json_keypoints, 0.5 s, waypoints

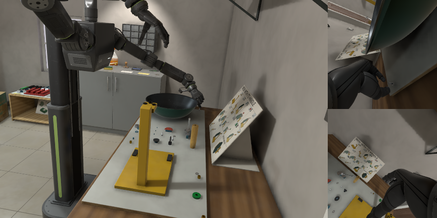R 432 -307 465, 0 0 -100, 100 0 0, 81, tips 13 -10 103, 18 89 104, 3 90 105, -11 90 102, -24 88 86. L 654 319 42, 51 3 -86, -25 96 -12, 7, tips 12 -25 104, 13 -53 105, 5 -37 62, -8 -34 56, -18 -33 50. Base. Camera 607 -1228 538, -11 94 -33, 99 15 8
{"right": {"points": [432.3, -306.6, 584.9, 381.8, -306.6, 465.0, 482.4, -306.6, 464.8], "thumb": [12.5, -10.4, 103.3], "index": [17.7, 89.0, 104.3], "middle": [3.3, 89.6, 105.3], "ring": [-10.5, 89.9, 102.2], "little": [-23.7, 87.8, 85.8]}, "left": {"points": [592.4, 316.3, 145.1, 650.3, 332.5, 40.4, 657.1, 306.3, 43.7], "thumb": [12.4, -25.0, 104.5], "index": [12.9, -53.1, 105.4], "middle": [5.2, -36.6, 62.3], "ring": [-8.4, -33.5, 55.7], "little": [-18.0, -33.2, 49.9]}, "base": [0.0, 0.0, 0.000]}

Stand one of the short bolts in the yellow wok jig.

{"right": {"points": [432.5, -306.6, 584.7, 381.9, -306.7, 464.9, 482.5, -306.7, 464.6]}, "left": {"points": [591.9, 314.6, 131.8, 649.8, 330.5, 27.1, 656.5, 304.8, 30.3], "thumb": [12.4, -26.4, 104.5], "index": [12.8, -51.8, 105.4], "middle": [5.1, -36.5, 61.5], "ring": [-8.5, -33.6, 55.7], "little": [-17.7, -33.2, 49.9]}, "base": [0.0, -0.1, 0.000]}
